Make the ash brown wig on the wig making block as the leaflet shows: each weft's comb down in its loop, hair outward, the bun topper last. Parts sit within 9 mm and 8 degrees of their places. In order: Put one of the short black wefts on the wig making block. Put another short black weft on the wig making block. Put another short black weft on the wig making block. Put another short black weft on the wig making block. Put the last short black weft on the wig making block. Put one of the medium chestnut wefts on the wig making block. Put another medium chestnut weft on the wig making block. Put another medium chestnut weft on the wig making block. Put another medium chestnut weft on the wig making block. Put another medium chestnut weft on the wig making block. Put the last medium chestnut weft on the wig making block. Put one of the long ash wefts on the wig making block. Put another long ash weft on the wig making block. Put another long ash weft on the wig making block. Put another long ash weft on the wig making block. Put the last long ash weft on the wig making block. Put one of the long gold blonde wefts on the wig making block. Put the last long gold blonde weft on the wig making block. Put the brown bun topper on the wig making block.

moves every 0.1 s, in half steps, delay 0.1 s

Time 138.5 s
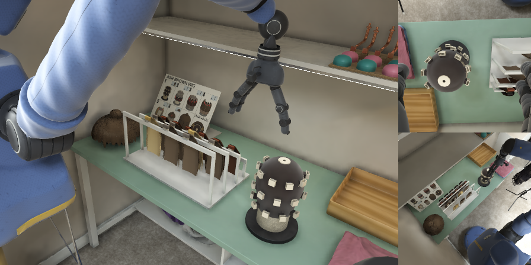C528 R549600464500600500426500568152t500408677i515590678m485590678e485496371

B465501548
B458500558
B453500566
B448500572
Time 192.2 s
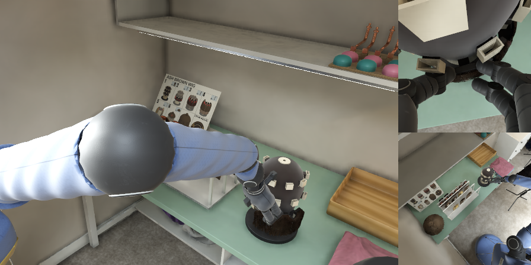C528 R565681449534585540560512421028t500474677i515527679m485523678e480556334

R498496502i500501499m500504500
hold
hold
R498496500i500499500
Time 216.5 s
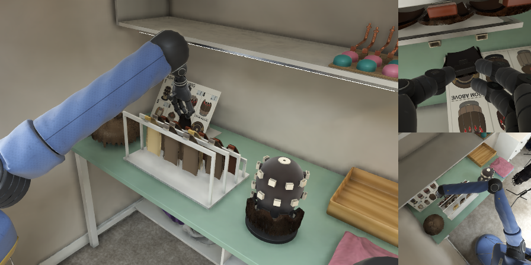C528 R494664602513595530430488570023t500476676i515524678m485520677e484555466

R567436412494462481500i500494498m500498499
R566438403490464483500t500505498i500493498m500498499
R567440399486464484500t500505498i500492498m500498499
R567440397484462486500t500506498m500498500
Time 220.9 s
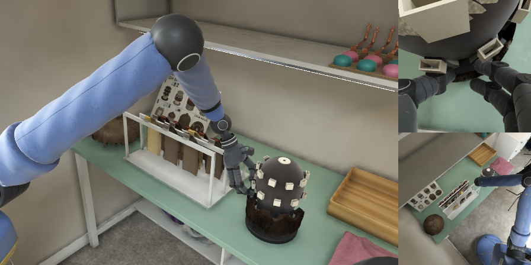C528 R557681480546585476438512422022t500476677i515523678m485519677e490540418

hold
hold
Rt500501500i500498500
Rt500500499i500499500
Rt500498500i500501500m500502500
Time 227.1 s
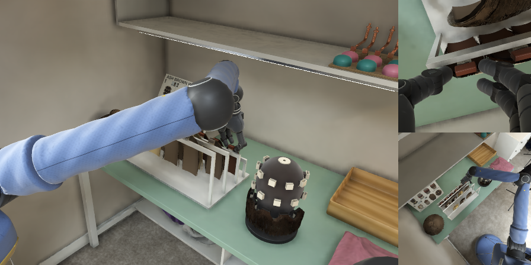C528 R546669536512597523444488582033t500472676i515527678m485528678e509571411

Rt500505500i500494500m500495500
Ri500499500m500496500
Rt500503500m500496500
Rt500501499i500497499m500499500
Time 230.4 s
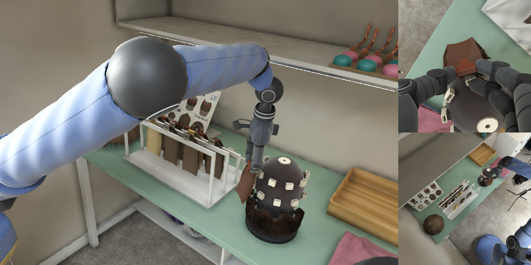C528 R555640452497599510514491599020t500478676i515524678m485517676e481537362

R586498404483528508500
R600502422483530506500
R612504439486532502500
R612510459490532499500t500505498i500492498m500501500
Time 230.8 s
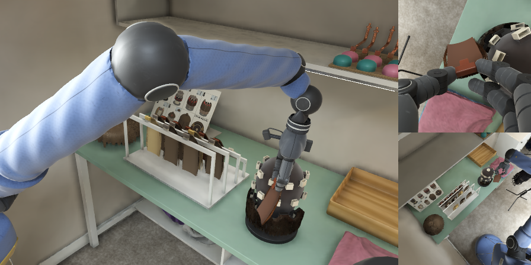C528 R575641433492600501536502593019t500478676i515524678m485516676e486538377

R604512477492530497500
R594514487494526497500
R579516500499522496500t500505499
R567518510502518496500i500491498
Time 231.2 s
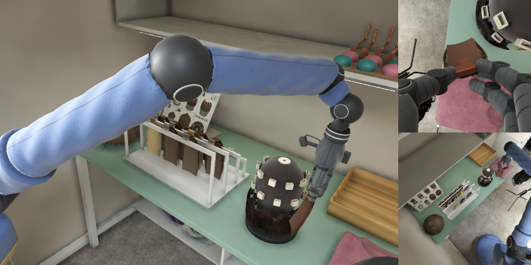C528 R597644428491600499555506583020t500478676i515524679m485517677e497549395

R559518513504516497500e540560571
R556522523504518499500e531556578
R552524537506518501500t500505498i500492498e529562576
R549528544510518501500t500504498i500493498m500501500e532570564
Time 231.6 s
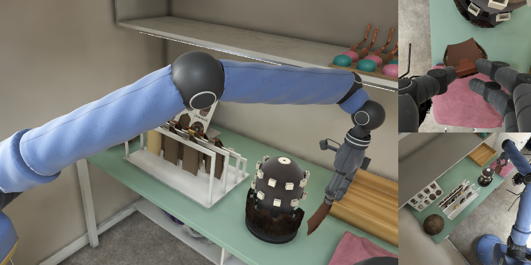C528 R610649433491600503566504575020t500478677i515524679m485517677e503558411

R542528550512516503500i500494498e532574550
R530528552511514505500t500503499m500501501
R504520549511510505500t500505499i500492498
R477514539511506507500t500506498i500492497m500499500
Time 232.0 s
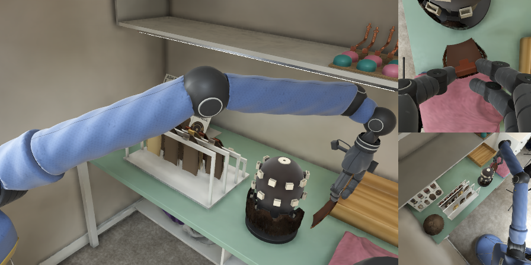C528 R619655444487599511574503568021t500478676i515524679m485518677e507569420

R456504533509504509500t500505499i500493498m500499500
R448500530507502509500t500504499i500494498m500500499
R454500527507500507500t500503499m500501500
R466502518505500507500
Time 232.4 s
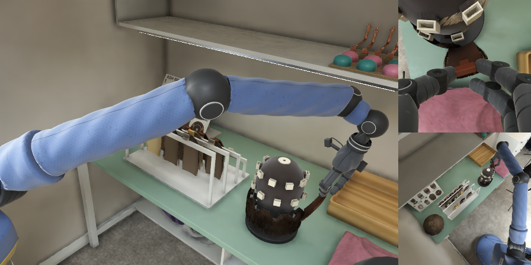C528 R610656451481597516575503566021t500478677i515524679m485518677e506566415

R479502507t500503499
hold
Rt500503499m500501500
hold
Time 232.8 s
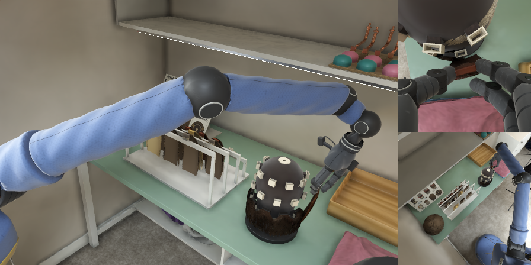C528 R607657453479596518575504566022t500477677i515523679m485519677e506565415

hold
hold
hold
R494498499
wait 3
R483502504
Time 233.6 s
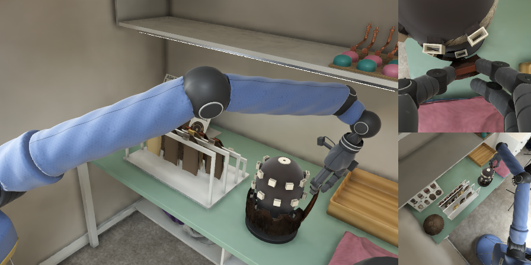C528 R607657453479596518575504566022t500477677i515523679m485519677e506565415

R473506509502500500500
R471506508
R477504505
R485508504
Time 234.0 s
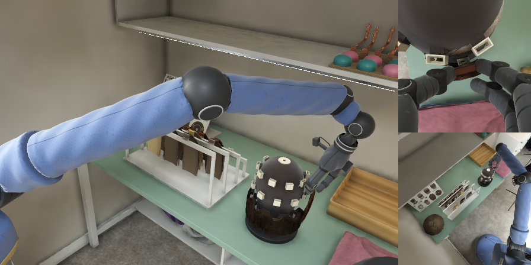C528 R603659455479596519575504566022t500477677i515523679m485519677e505563408

R492512501
R494512499
R496510498
R494508497
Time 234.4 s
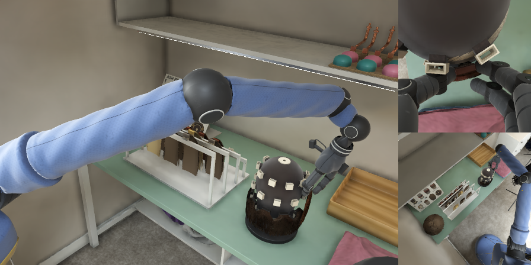C528 R602662456479596519575504566022t500477677i515523679m485519677e506565407

R494510499
R494510499
R494510499
hold
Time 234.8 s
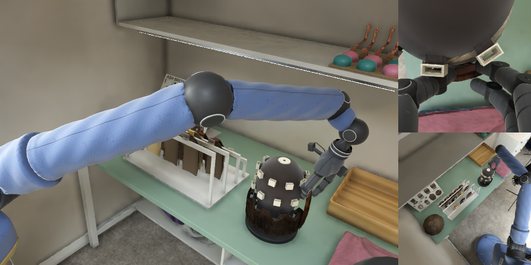C528 R602665456479596519575504566022t500477677i515523678m485519677e507566406

hold
Rt500503499i500496499
Rt500501500i500499500
Rt500499500i500501500m500501500
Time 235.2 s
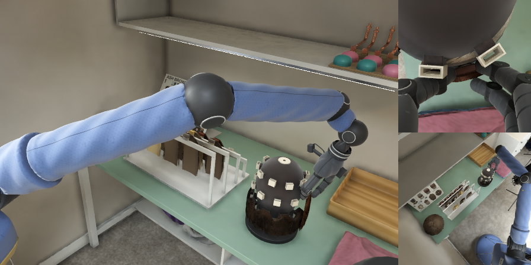C528 R601665456479596519575504566022t500477677i515524678m485519677e507566406

Rt500498500i500502500m500503500
Rt500496500i500503500m500504500
Rt500495500i500504500m500505500
Rt500495500m500505501
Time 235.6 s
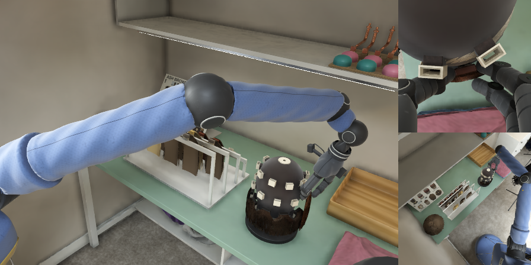C528 R601665456479596519575504566029t500473677i515527679m485523677e507566406

R496496498m500504501
Rt500499500m500503501
Rm500502500
Ri500500499
R499490496m500501500
R503482494
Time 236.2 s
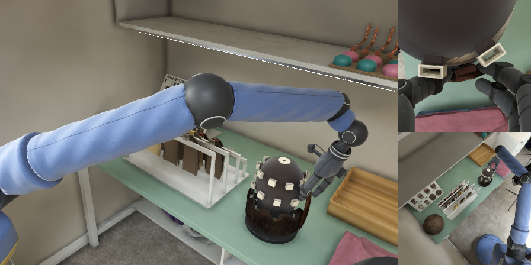C528 R602665456479596519575504566035t500470677i515528678m485527678e507566406

R505476493
R507474491
R509472489
R512470487
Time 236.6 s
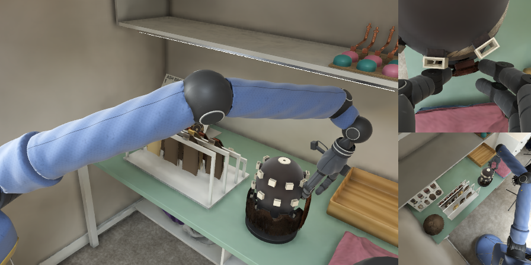C528 R604660454479596519575504566035t500470677i515528678m485528678e506565410

R512472487
R509476489
R503484492
R499492496
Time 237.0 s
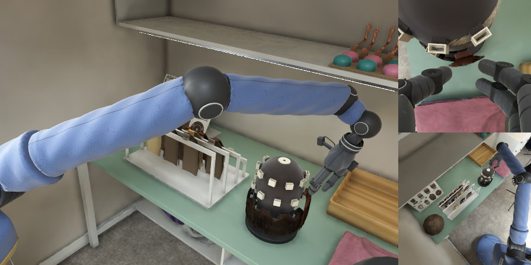C528 R607656452479596519575504566035t500470677i515528678m485528678e506565414

hold
hold
R500480502500494496500t500496499i500504500m500505500
R503460508501486492500
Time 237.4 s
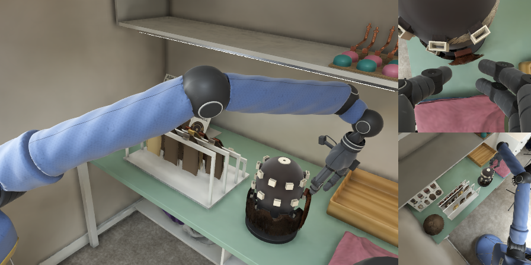C528 R607654452479596518574503567036t500470677i515529678m485528678e505564415

R500444518499480488500t500496500
R492436531500474484500
R480436552500470484500
R465438568500468484500
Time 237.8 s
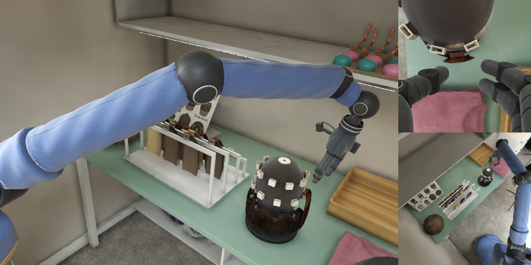C528 R606642460486598515560496580044t500466677i515532678m485532678e500554418

R449448586500466486500
R438458597502464486500
R429474602502462486500
R423488599501462488500
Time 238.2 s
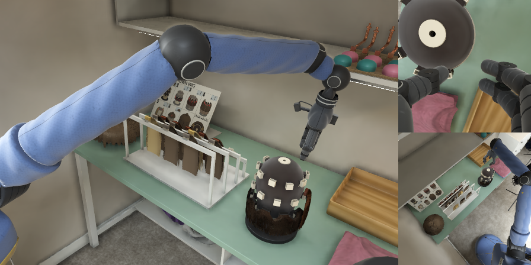C528 R594634480493599512535491593044t500466677i515532678m485532678e491542418

R418502597503464490500
R416514594505464491500e488484499
R416520590505466491500
R413526588503466490500
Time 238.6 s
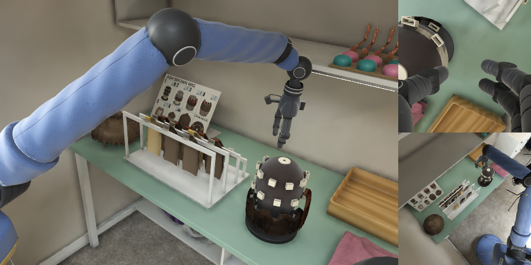C528 R577637502498599512508488599044t500466677i515532678m485532678e486536418

R411530588505466491500
R411530588505466489500
R411530584505466489500
R409530584507466489500e498500520
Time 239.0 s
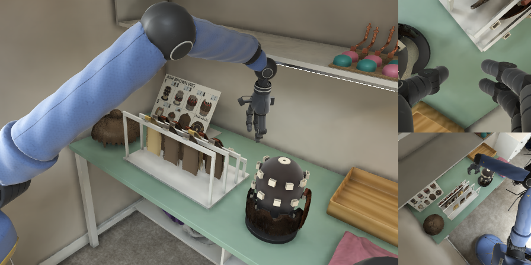C528 R558644521503599514481487597044t500466677i515532678m485532678e484533420

R412530580507468489500
R416528574505470489500
R425528567505472491500
R434526558505476491500
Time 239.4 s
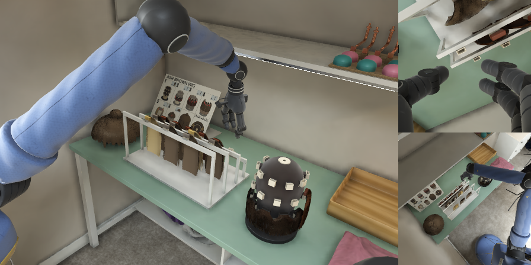C528 R540651539508598518458487590044t500466677i515532678m485532678e482532426

R446520548505480493500e518524514
R455516537505484495500e525530509
R467514526505488495500
R475510519502492496500
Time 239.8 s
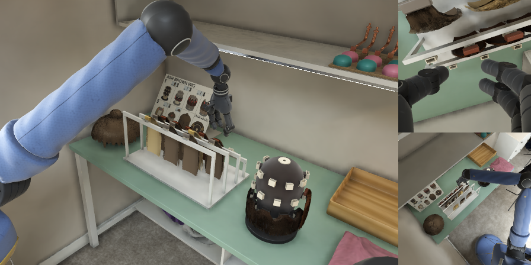C528 R531656548511597522446488584044t500466677i515532678m485532678e483534428

R485502510502496498500
hold
hold
hold
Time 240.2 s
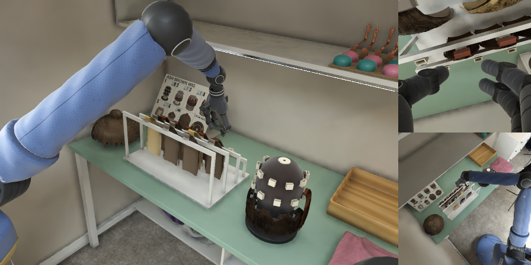C528 R529657549512597523445487582044t500466677i515532678m485532678e483534429

hold
hold
hold
R498494498
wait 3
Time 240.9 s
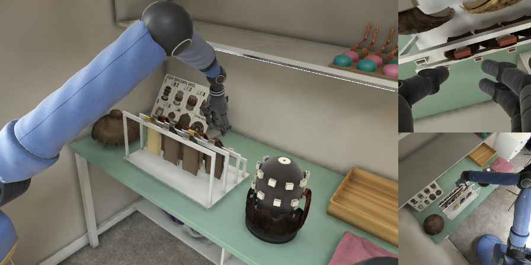C528 R529657549512597523445487583044t500466677i515532678m485532678e483534429

R498512500t500502500m500499500
R498528500t500505499i500497500m500497500
R498538500t500501500i500500501m500499500
R498538498500498500500t500504499i500497500m500497500
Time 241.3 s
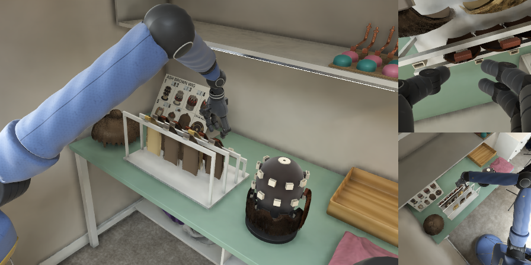C528 R529662550511597522445487583039t500469676i515531678m485531678e485537430

R498532498t500501500i500498500
R498524498t500503500
R496518498t500499500i500499500m500501500
R496512498m500500501
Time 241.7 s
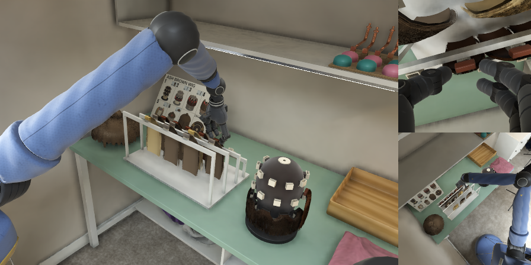C528 R529669550511597522444487582036t500471676i515529678m485529678e488540431

Rm500500501
R498500498t500498501m500499500
R498498498t500502501i500496500m500495499
Rt500503501i500495500m500494499
Rt500504501i500495500
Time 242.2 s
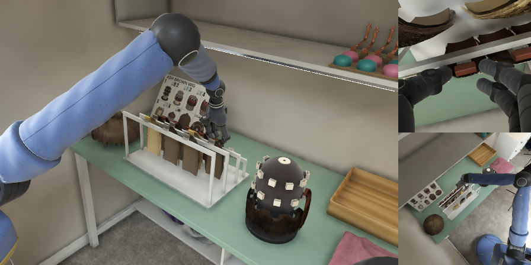C528 R529670550511597523444488582034t500471676i515528678m485527678e488541432

Rt500505500i500495500m500495500
Rt500505500i500499500m500496500
Rt500502499i500498499m500499500
Rt500504498i500496498m500499499
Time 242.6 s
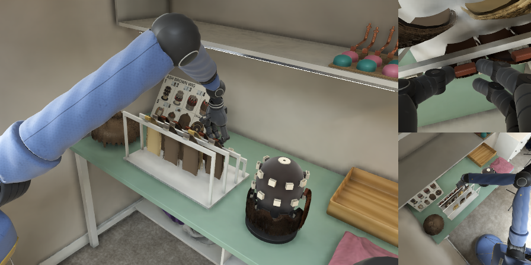C528 R529670550511597523444487582025t500476677i515525678m485522678e488541431

Rt500502499i500496499
Rt500504499i500495499m500498499
hold
Ri500495499
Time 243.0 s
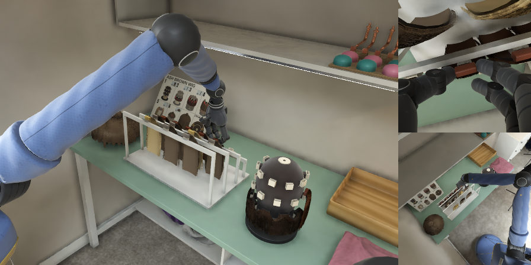C528 R529670550511597523444487582023t500477676i515525678m485520677e488541431

Rt500504499
Rm500499500
Ri500494499
R498486498m500499500
R498474498m500499500
R498458500t500505499i500493498m500499500
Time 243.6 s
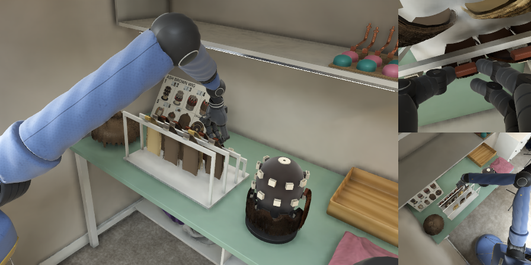C528 R529668550511597523444487582022t500477676i515525678m485519677e487540431

R500446498m500499500e483482504
R515432494500504500500m500499500
R531422490502508500500t500505498i500492498m500498500
R549412482504510500500t500506498
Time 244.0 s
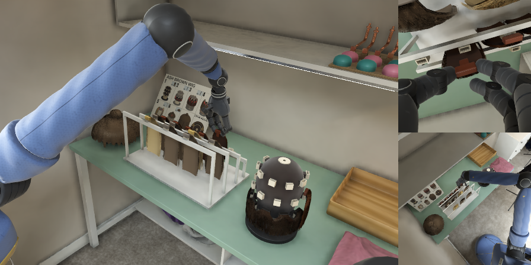C528 R533654549512597523447487584021t500477677i515524678m485518677e484535428

R560408469506514503500
R567408450505520505500t500506498i500491498m500499500
R563416433505522507500t500507498m500499500
R553430414503526510500e503494444
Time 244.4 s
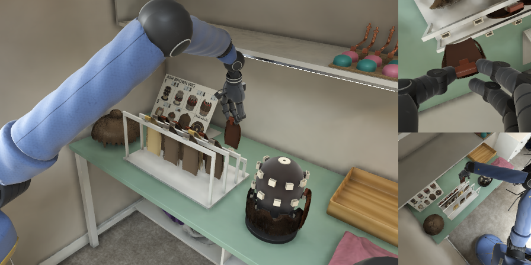C528 R547635539512596526459481589020t500478676i515524679m485517677e483532417

R539444398500528514500t500506498i500491497e503496440
R526458384498532518500t500505498i500492497e504500434
R518468373496534520500t500504499m500501500
R512474367493534521500i500493498
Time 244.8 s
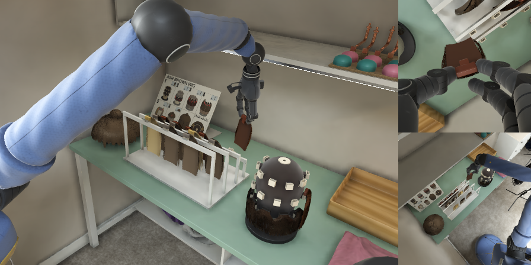C528 R554626515505597525483477596020t500478676i515524678m485516677e483531399

R509476364491534523500i500492498
R508480366489534521500
R508482366489534521500e487492460
R509484364488532519500
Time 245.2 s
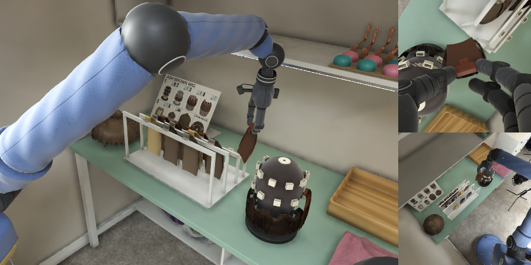C528 R557622485495598520511480597021t500477677i515524679m485517677e481531383

R511488362488532517500
R513494365488534517500
R521498364486536514500
R534500371485536510500
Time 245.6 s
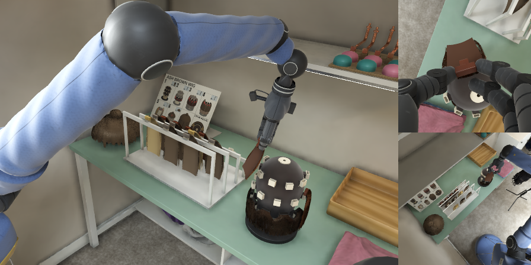C528 R560621456488598516538490592021t500477677i515524679m485517677e478530373

R547502377483540508500e502496520
R565510383481546504500e503492541
R579516395482550500500e516504546
R583526414485552494500e535530528
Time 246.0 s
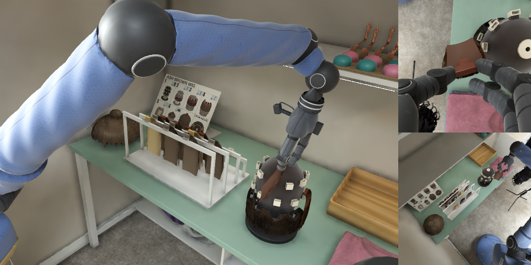C528 R574624431488599510566501575021t500477677i515524679m485517677e478529376

R581540429487556492500e543542513
R569554450493556493500e542548499
R556562473497552494500
R541572495503550494500
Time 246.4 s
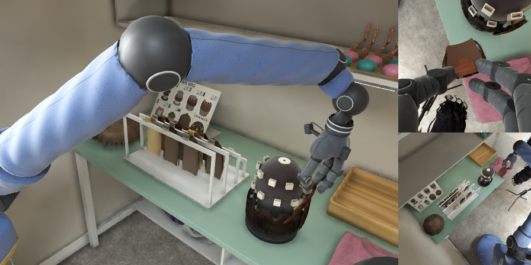C528 R590635420494599508590502543021t500477677i515524679m485517677e486538374

R531582514506548497500
R521584527510544501500
R512572532510536501500
R499548540512524501500
